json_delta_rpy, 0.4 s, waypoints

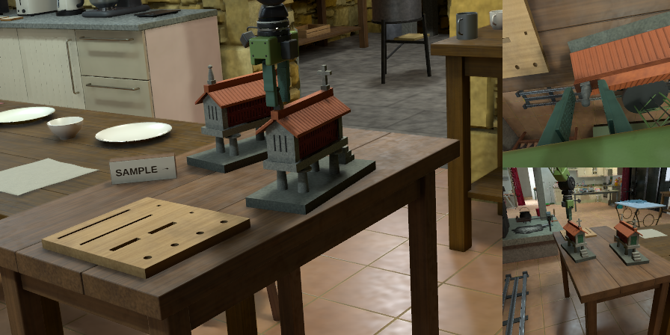R 837 151 195, 1 1 -100, -44 -90 -1, 37. Base. Camera 641 1798 548, 15 -95 -28, -99 -13 -8

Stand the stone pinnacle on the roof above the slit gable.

{"arm": {"position": {"x": -21.1, "y": -3.5, "z": 64.1}, "grip": 0.87}, "base": {"forward": 0.1, "left": 0.1, "turn_left": 0.0}}
